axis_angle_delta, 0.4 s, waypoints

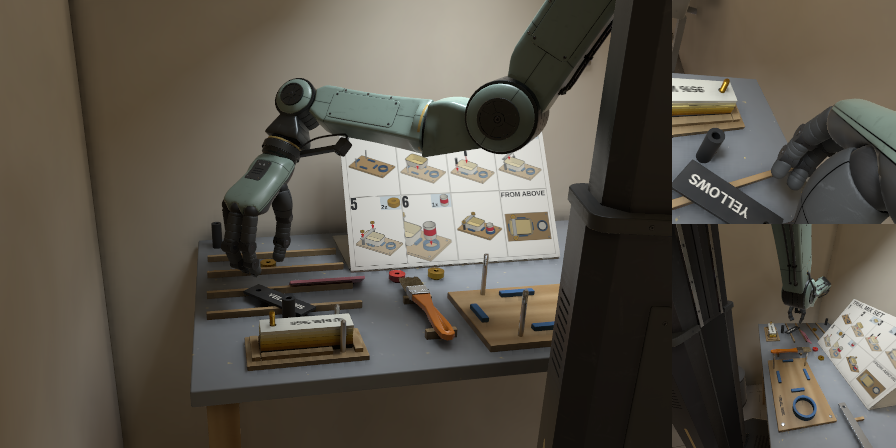R 154 534 80, 0 -3 -100, -85 52 -1, 44, tips 19 24 149, 31 88 150, 8 88 150, -13 48 79. Base. Camera -764 297 472, 93 12 -33, 13 -99 1

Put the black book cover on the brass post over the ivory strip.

position: -0.3 -0.5 -4.7; rotation: 0.09 -0.14 -0.99 0.6; gripper: 4.4; thumb: 0.0 0.0 0.0; index: 0.0 0.0 0.0; middle: 0.0 -0.1 0.0; ring: 0.0 0.0 0.0
base: 0.0 0.0 0.0
